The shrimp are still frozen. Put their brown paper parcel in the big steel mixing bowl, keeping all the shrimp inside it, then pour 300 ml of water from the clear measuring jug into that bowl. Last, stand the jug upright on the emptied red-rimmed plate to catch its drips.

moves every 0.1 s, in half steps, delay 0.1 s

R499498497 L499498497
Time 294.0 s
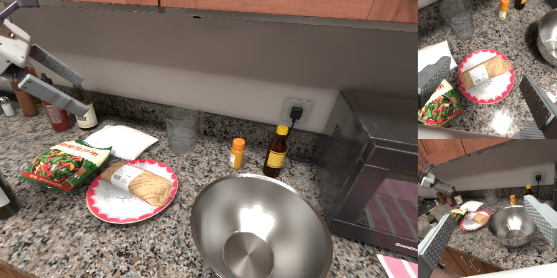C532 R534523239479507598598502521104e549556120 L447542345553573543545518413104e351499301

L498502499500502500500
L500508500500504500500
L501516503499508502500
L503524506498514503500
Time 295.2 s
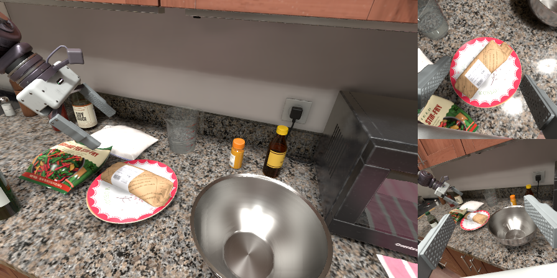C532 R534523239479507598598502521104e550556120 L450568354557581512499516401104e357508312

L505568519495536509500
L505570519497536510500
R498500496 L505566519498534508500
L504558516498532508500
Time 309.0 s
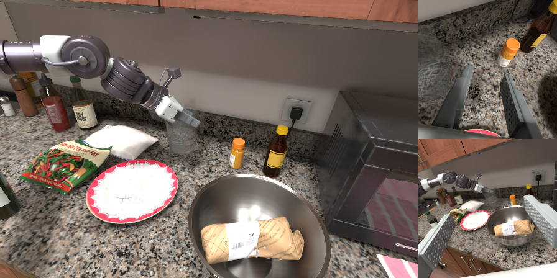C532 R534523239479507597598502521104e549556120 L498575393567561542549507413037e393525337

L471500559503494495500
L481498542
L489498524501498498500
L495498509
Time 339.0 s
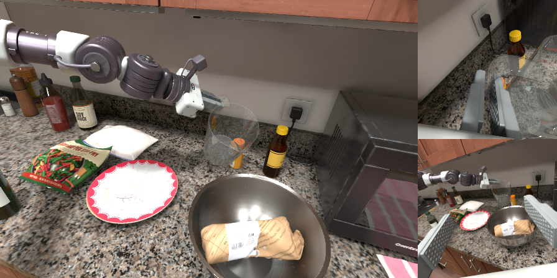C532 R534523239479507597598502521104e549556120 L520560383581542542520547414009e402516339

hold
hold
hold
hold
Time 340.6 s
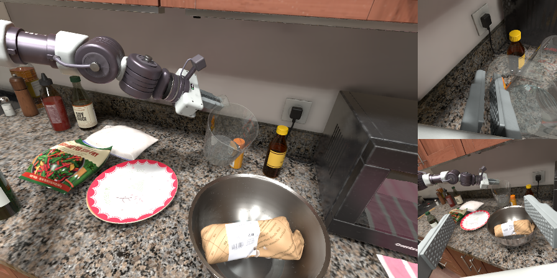C532 R534523239479507597598502521104e549556120 L519561383581542540520545413009e400517339

L459516504481504496500
L444524505477506496500
L432530507472506493500
L422536508469508494500
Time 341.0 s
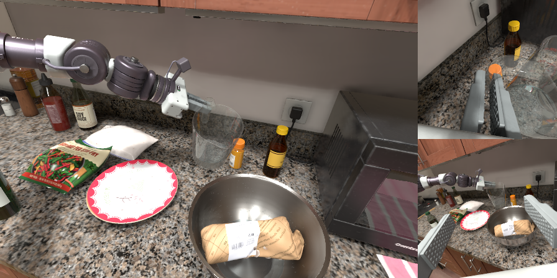C532 R534523239479507597598502521104e549556120 L509566385584545530517530406009e392520337

L418536506467508493500
L417536503471510495500
L415538500472510496500
L416538493477510496500
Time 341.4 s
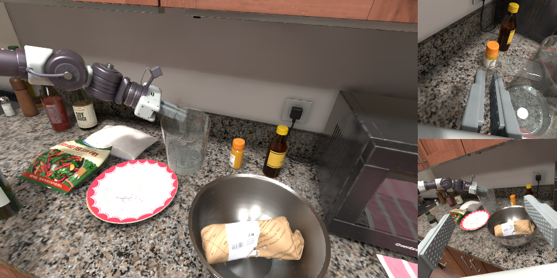C532 R534523239479507597598502521104e549556120 L491575387587547514511509401009e383524333

L415540488480510498500
L415540484487512499500
L419538481489512498500
L429540480491512499500
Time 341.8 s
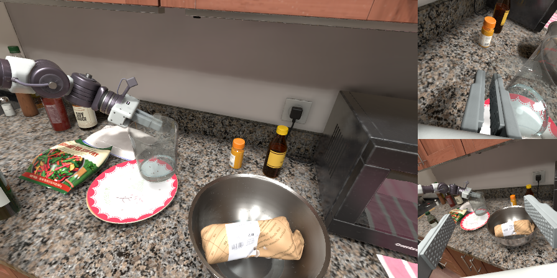C532 R534523239479507597598502521104e549556120 L474584384588547502503498400009e377526330

L441538482494510499500
L457536487496506500500
L471534490496504500500
L483530493
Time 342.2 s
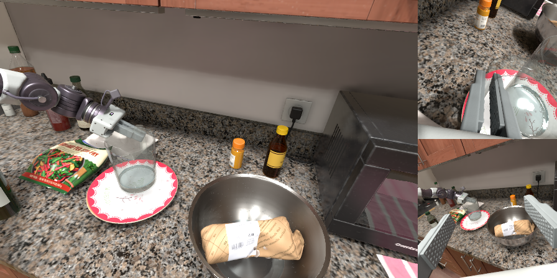C532 R534523239479507597598502521104e549556120 L464592382588547495497495400009e376527329

L494524494
L498516496
L499510495
L500502496
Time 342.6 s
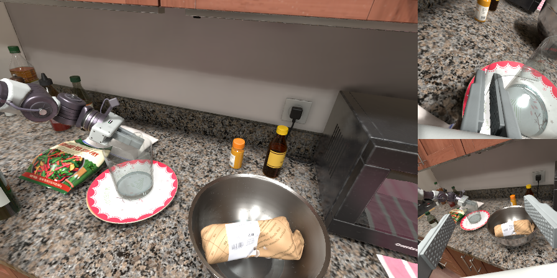C532 R534523239479507597598502521104e549556120 L463597382588547495497495400009e378527330

L499502495
hold
hold
hold
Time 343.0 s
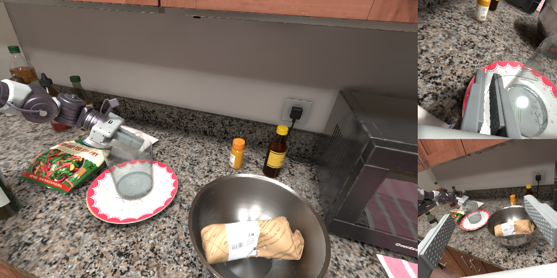C532 R534523239479507597598502521104e549556120 L463597382588546495497495400009e379527330

hold
hold
hold
hold
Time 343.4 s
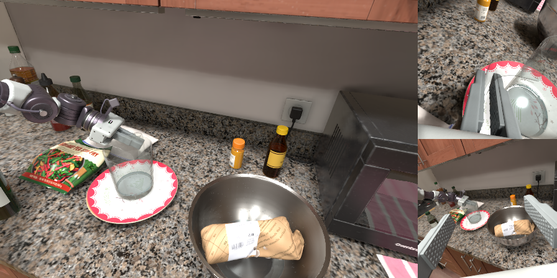C532 R534523239479507597598502521104e549556120 L463597382588546495497495400009e379528331

hold
hold
hold
hold
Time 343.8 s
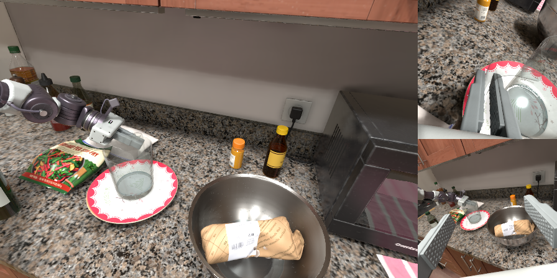C532 R534523239479507598598502521104e549556120 L463597382588546495497495400009e379528330

hold
L500504496502500501520
hold
hold
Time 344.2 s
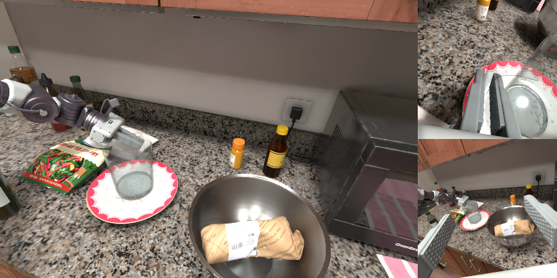C532 R534523239479507598598502521104e549556120 L463597382588547495497495400015e379528331

hold
L498496496
hold
hold
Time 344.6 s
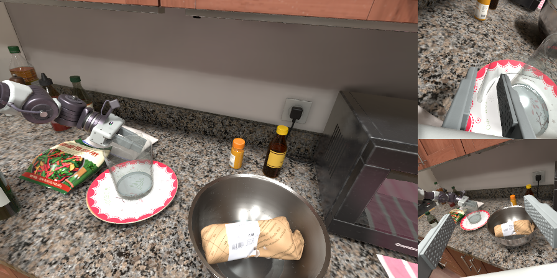C532 R534523239479507597598502521104e550556120 L463597382588547495497495400030e379528330

hold
hold
hold
L495494497
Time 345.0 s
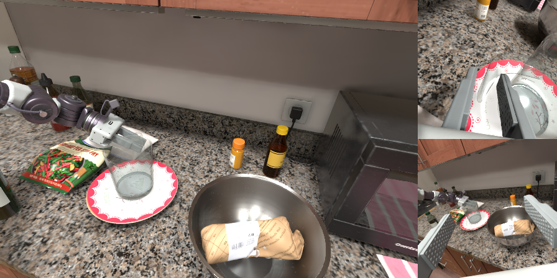C532 R534523239479507597598502521104e550556120 L463597382588547495497495400030e379528330

L488490498
L476484498
L466480499
L457466498
